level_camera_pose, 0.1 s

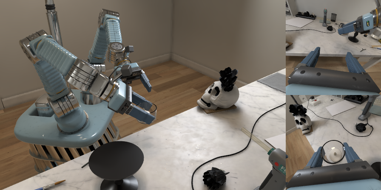R 3 425 666, 81 59 3, 4 0 -100, 65. L -34 442 841, 39 34 -85, -91 0 -42, 84. Camera 547, -1 48 88, 100 3 0
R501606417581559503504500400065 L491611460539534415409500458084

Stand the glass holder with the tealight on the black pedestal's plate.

R497601406581559499499500400060 L492611460539534415409500458084
